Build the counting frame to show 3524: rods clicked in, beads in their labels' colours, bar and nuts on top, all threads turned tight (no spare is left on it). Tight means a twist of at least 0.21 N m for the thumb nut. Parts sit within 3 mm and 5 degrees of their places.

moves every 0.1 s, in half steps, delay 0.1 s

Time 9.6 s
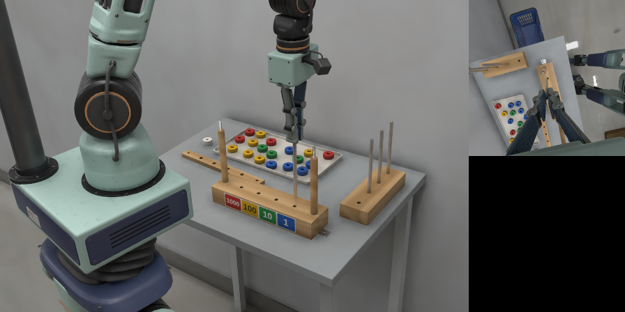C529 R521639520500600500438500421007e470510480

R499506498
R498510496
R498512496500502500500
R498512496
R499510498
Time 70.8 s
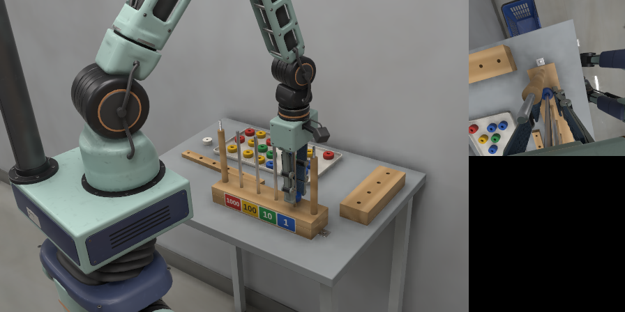C529 R521675519500600500438500421029e490525500

R500500500500500500510
hold
hold
hold
hold
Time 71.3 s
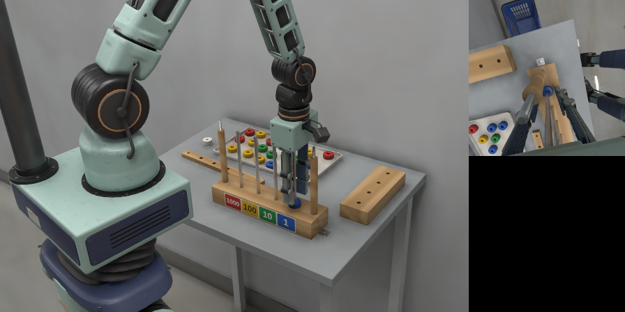C529 R521675519500600500438500421039e490525500

hold
R500486500
R500468500
R499442498e463466470
R500418500e447456460
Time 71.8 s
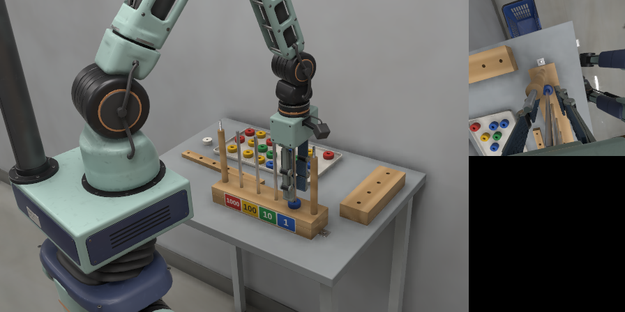C529 R521670519500600500438500421039e485520497

R500400500e432452457
R498392501
R498394505
R499404514
R498434542498492501500
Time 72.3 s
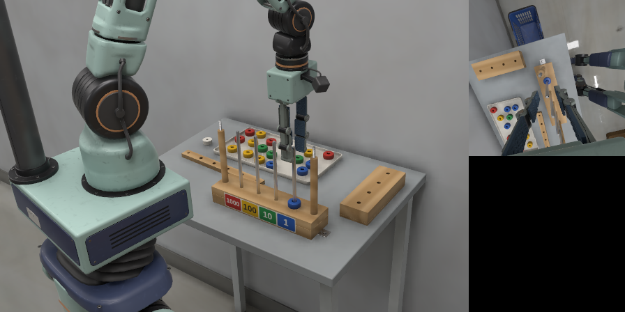C529 R520642520501600500438501421039e466509486

R495470571498482501500
R492498595499476503500
R492516607501474502500
R492532607500474500500
R489540606500474500500
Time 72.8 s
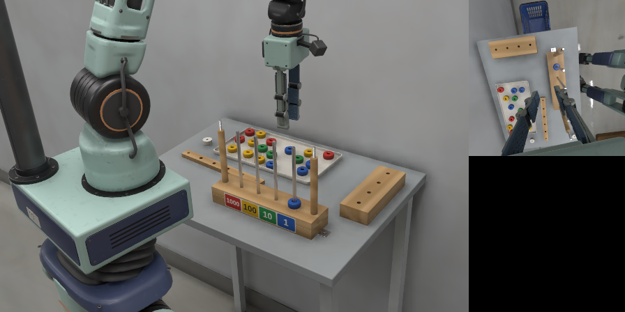C529 R519638542500600500454500411039e471514497

R490546603502474499500
R491548601504474498500
R492550600502474499500
R492548600502474499500
R493548601503474501500
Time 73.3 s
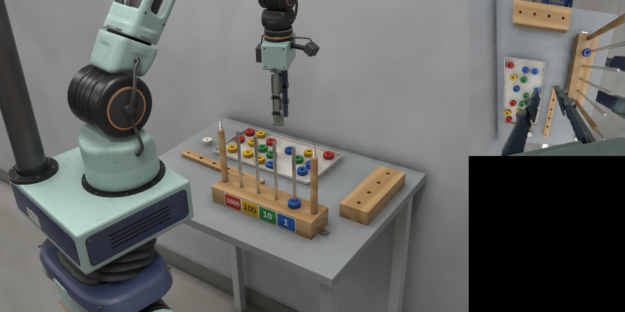C529 R516651570500600499477499403039e481527515

R492548600503474501500e529564562
R492550600502474499500e523568560
R492550600504474498500
R492550600504474498500
R493550597502474499500
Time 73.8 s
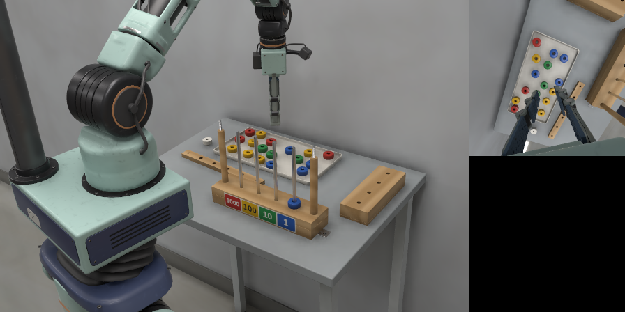C529 R514664598500600499502499400039e486547534

R495560580502478499500
R496568556504484498500
R498556530
R501536511
R503518501503500501500
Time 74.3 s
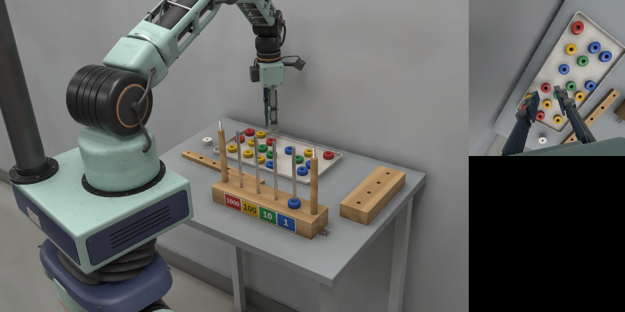C529 R512680614500600499516499401039e486564544

hold
hold
hold
hold
R500506500
